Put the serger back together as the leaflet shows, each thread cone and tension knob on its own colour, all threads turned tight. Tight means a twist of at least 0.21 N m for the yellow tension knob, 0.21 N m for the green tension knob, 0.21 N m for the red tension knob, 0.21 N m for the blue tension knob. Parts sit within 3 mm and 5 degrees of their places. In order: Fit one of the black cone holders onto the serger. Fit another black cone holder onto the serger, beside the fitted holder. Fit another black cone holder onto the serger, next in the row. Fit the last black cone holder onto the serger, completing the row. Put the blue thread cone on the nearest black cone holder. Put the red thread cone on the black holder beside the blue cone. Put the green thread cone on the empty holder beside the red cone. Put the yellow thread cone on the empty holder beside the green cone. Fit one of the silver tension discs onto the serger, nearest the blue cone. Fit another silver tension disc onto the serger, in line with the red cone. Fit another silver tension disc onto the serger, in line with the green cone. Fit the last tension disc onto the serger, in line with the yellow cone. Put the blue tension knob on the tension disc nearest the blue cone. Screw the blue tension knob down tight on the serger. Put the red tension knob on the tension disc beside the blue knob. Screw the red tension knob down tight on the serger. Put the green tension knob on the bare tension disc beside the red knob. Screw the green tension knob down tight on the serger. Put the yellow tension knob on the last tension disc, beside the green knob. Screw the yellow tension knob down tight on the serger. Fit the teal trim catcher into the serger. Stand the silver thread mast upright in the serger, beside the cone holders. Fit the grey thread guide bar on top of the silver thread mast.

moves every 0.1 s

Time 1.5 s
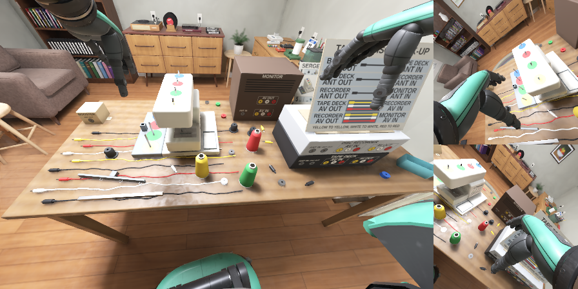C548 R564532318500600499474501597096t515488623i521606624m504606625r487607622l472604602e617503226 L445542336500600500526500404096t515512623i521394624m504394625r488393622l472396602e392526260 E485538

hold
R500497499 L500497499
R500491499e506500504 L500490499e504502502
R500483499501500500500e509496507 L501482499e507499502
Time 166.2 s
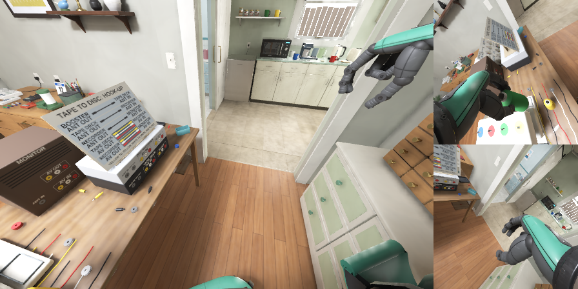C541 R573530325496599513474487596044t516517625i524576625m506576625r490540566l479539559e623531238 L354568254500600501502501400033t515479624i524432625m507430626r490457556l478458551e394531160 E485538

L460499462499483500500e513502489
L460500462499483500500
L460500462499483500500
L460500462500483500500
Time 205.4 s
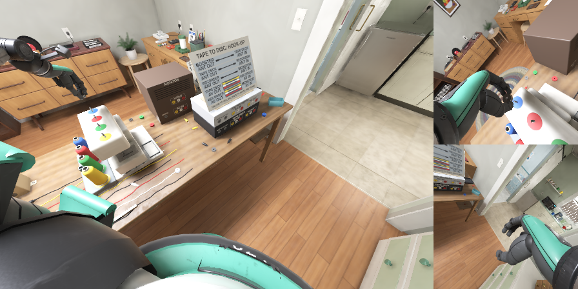C551 R615526265505599513534487593044t516517625i524576625m506576625r490540566l479539559e606528165 L355582384501600501534501406017t515471624i524441625m506437625r490457556l478458551e378532278 E520548

L494519501
L499511500t500490498i499503500m500506498
L500504500t500492498i499502500
hold
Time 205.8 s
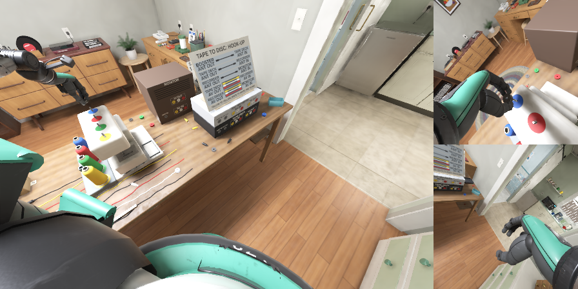C551 R615526265505599512534487593044t516517625i524576625m506576625r490540566l479539559e606528165 L353587384500600502534501406018t515471625i524440626m506437625r490457556l478458551e378533279 E520548

hold
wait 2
L501501501
L501504502500500501500
L501507503
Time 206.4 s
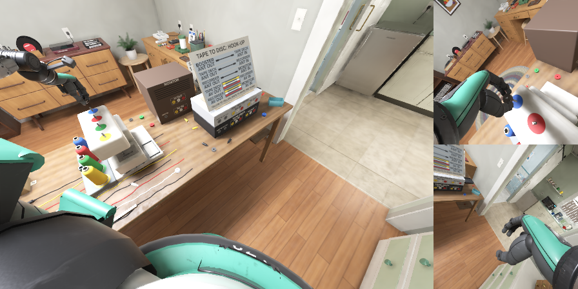C551 R615526265505599512534487593044t516517625i524576625m506576625r490540566l479539559e606528165 L353588385499600502534502406018t515472624i524440626m506437625r490457556l478458551e378533279 E520548

L501510503
L500510502
L500507500
L500503499
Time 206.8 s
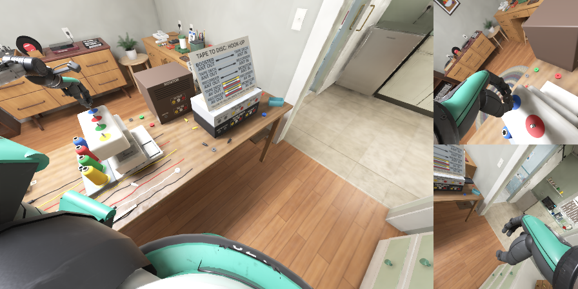C551 R615526265505599512534487593044t516517625i524576625m506576625r490540566l479539559e606528165 L353592386499600502534502406018t515472624i524440626m506437625r490457556l478458551e379533280 E520548

L500501499
hold
hold
L500501500501500501500
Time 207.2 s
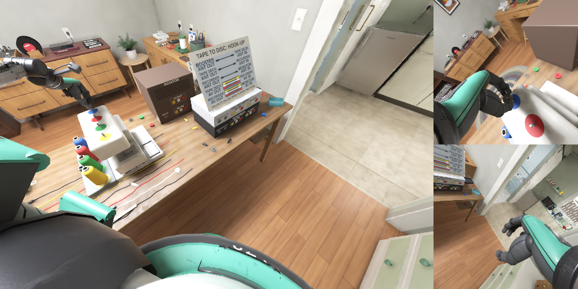C551 R615526265505599512534487593044t516517625i524576625m506576625r490540566l479539559e606528165 L353592386499600502534502406018t515472624i524440626m506437625r490457556l478458551e379533280 E520548

L500502500
L500504500
L500505500
L500507500
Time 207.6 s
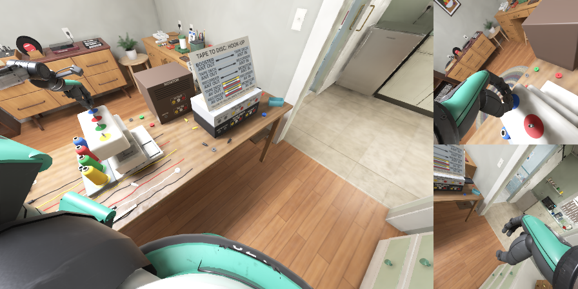C551 R615526265505599512534487593044t516517625i524576625m506576625r490540566l479539559e606528165 L353594386498600502534503406018t515472624i524440626m506437625r490457556l478458551e379534280 E520548

L500509500
L500511501
L500512500
L500510500
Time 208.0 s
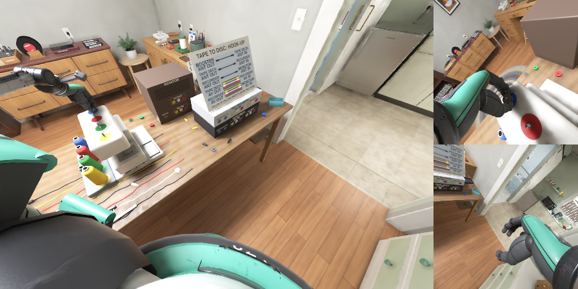C551 R615526265505599513534487593044t516517625i524576625m506576625r490540566l479539559e606528165 L353598386498600502534503406018t515472624i523441625m506437625r490457556l478458551e379534281 E520548

L500506501
hold
Lt501490498i500502499m500505498
Lt501489498i500503499m500506498
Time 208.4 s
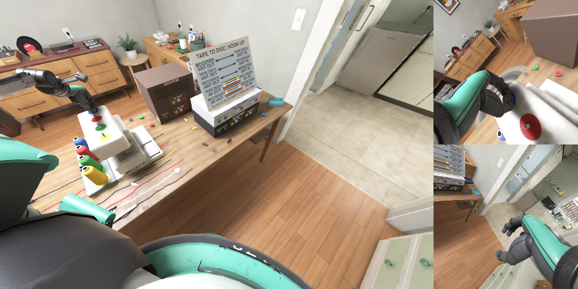C551 R615526265505599513534487593044t516517625i524576625m506576625r490540566l479539559e606528166 L353599386498600502534503406018t515472624i523441625m506437625r490457556l478458551e379534281 E520548

Lt501487497
Lt501491498m500505498
Lt500497499i500501499m500502499
Lt500501500i500499500m500499500
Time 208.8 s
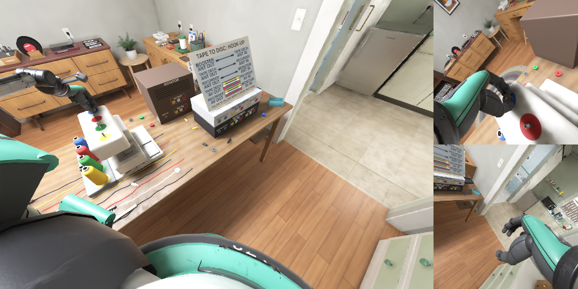C551 R615526265505599513534487593044t516517625i524576625m506576625r490540566l479539559e606528165 L353599386498600502534503406018t515472624i524442625m506437625r490457556l478458551e379534281 E520548

Lt500502500i500498500
L500502500t500502500i500497500m500498500
Lt500503500i500497500m500497500
Lt500506500i500493500m500494500r500501502l500501501
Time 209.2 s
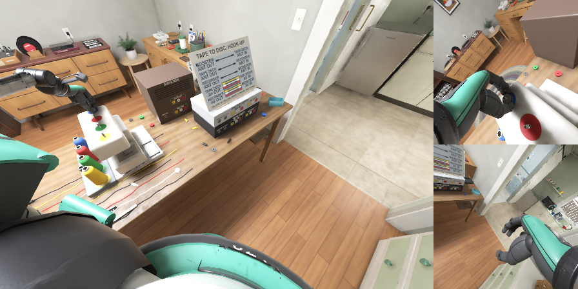C551 R615526265505599513534487593044t516517625i524576625m506576625r490540566l479539559e606528165 L353599386498600503534503406022t514474624i524439625m506435625r490457556l478458551e379534281 E520548

Lt500509500i500490500m500494500r500503503
Lt501509500r500502506l501502505
Lt501508500m500498500r500501504l501501504
L500501500m500499500r500500503l501502504
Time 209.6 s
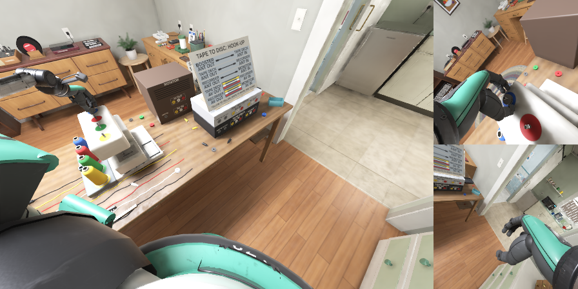C551 R615526265505599513534487593044t516517625i524576625m506576625r490540566l479539559e606528165 L353599386498600502534503406037t515481624i524429625m506429625r490460561l478460555e379534281 E520548

L500497500t500505501r500500502l501501504
L501491500t500503501r500500502l500500504
L500482500t500498500r500500502
L500477499t500495500r500500502
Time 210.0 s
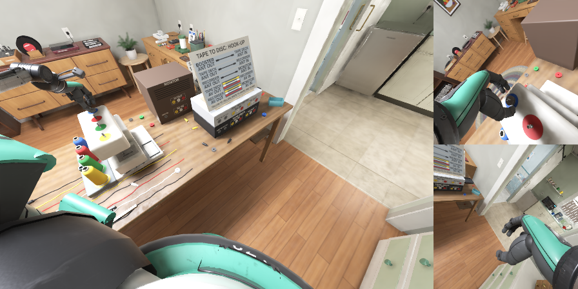C551 R615526265505599512534487593044t516517625i524576625m506576625r490540566l479539559e606528165 L353595386498600502534503406039t515483624i524429625m506428625r490460564l478461559e379534280 E520548

L500480499t500495500r500500502
L500486499
L500492501t500498500
Lr500500501
